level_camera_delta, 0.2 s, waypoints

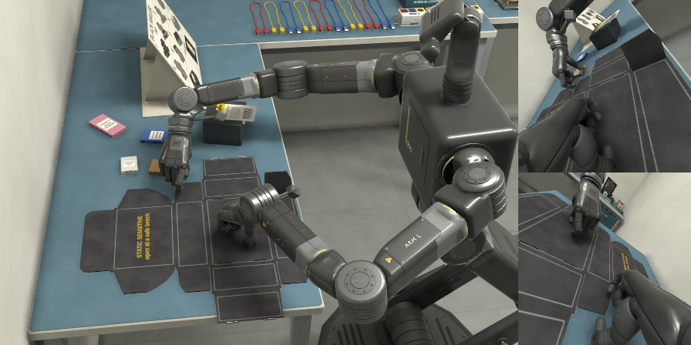R -185 1168 1341, -1 100 -9, -12 -9 -99, 29, tips 16 16 107, 16 77 107, 6 44 74, -10 40 66, -22 39 60. L -28 1176 1166, -1 100 0, 53 0 -85, 29, tips 16 -16 107, 16 -77 107, 6 -43 74, -10 -40 66, -22 -39 60. Base. Camera 1175, 1 64 77, 100 -1 0

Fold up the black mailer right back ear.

R499509493500500501501t500500499m500500499r500500500l501500500 L501514499500500499504t501502500i499495503m500500501r500500500l500500500 B500500500
